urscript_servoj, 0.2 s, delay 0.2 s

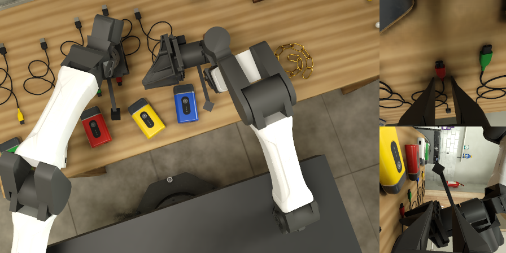R joints 5 59 110 -86 9 98, 451 -87 884, 6 100 2, 2 -2 100, 33. L joints 35 69 39 50 102 26, 537 -13 794, 41 -4 -91, 12 99 1, 27. Camera 229 -124 1670, 12 -3 -99, -31 -95 -1
servoj([0.0949, 1.0215, 1.9185, -1.4960, 0.1597, 1.7173]) # right
rq_move(142) # right
servoj([0.6095, 1.2005, 0.6893, 0.8741, 1.7788, 0.4518]) # left
rq_move(163) # left

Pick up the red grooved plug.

servoj([0.6128, 1.2015, 0.6901, 0.8624, 1.7757, 0.4519]) # left
rq_move(255) # left
